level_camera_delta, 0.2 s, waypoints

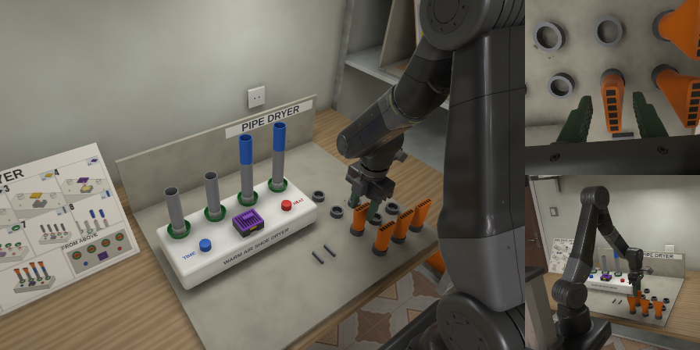R 261 646 645, 0 100 0, 56 0 -83, 45. Base. Camera 743, 0 63 77, 100 0 0

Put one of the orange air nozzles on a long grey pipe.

R500504500
